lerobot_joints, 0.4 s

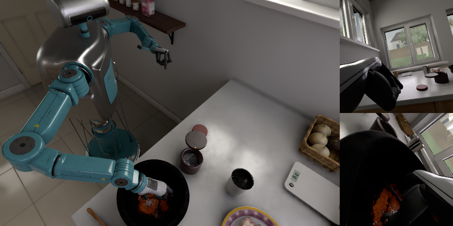R joints 98 103 -105 101 73 -37 7, 400 -596 19, 1 -16 -99, 100 -6 2, 50, tips 15 7 120, 14 102 120, 6 44 74. L joints 69 63 -74 134 15 -18 91, 443 61 173, 19 -77 -61, -75 30 -60, 0, tips 21 -44 81, 17 -47 124, 6 -44 74. Torso joints 293. Camera 405 -809 773, 6 66 -75, 100 -4 5
{"right_j1.pos": 97.6, "right_j2.pos": 103.2, "right_j3.pos": -105.1, "right_j4.pos": 101.3, "right_j5.pos": 73.5, "right_j6.pos": -37.5, "right_j7.pos": 6.8, "right_grip.pos": 53, "right_thumb_x.pos": 14.8, "right_thumb_y.pos": 7.1, "right_thumb_z.pos": 120.4, "right_index_x.pos": 14.1, "right_index_y.pos": 101.6, "right_index_z.pos": 119.9, "right_middle_x.pos": 6.5, "right_middle_y.pos": 43.5, "right_middle_z.pos": 74.0, "left_j1.pos": 69.4, "left_j2.pos": 63.4, "left_j3.pos": -74.0, "left_j4.pos": 134.1, "left_j5.pos": 15.3, "left_j6.pos": -18.3, "left_j7.pos": 91.2, "left_grip.pos": 0, "left_thumb_x.pos": 20.8, "left_thumb_y.pos": -44.4, "left_thumb_z.pos": 80.6, "left_index_x.pos": 17.3, "left_index_y.pos": -47.0, "left_index_z.pos": 124.3, "left_middle_x.pos": 6.3, "left_middle_y.pos": -43.6, "left_middle_z.pos": 74.5, "t1.pos": 293.1}

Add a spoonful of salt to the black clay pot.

{"right_j1.pos": 97.0, "right_j2.pos": 103.5, "right_j3.pos": -105.5, "right_j4.pos": 101.4, "right_j5.pos": 73.7, "right_j6.pos": -37.5, "right_j7.pos": 6.4, "right_grip.pos": 46, "right_thumb_x.pos": 13.9, "right_thumb_y.pos": 9.6, "right_thumb_z.pos": 119.4, "right_index_x.pos": 16.0, "right_index_y.pos": 93.2, "right_index_z.pos": 122.0, "right_middle_x.pos": 6.5, "right_middle_y.pos": 43.5, "right_middle_z.pos": 74.1, "left_j1.pos": 69.7, "left_j2.pos": 63.2, "left_j3.pos": -74.1, "left_j4.pos": 134.1, "left_j5.pos": 15.5, "left_j6.pos": -18.6, "left_j7.pos": 91.2, "left_grip.pos": 0, "left_thumb_x.pos": 21.3, "left_thumb_y.pos": -45.2, "left_thumb_z.pos": 80.7, "left_index_x.pos": 16.7, "left_index_y.pos": -47.0, "left_index_z.pos": 124.2, "left_middle_x.pos": 6.4, "left_middle_y.pos": -43.6, "left_middle_z.pos": 74.4, "t1.pos": 292.5}
